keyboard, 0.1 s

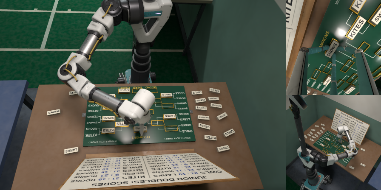R 57 907 321, 3 100 -2, -5 3 100, 24, tips 0 -23 199, 13 10 199, -13 10 198. Base. Camera 1743, 7 87 50, 100 -8 0

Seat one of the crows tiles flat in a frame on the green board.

> f2 x15
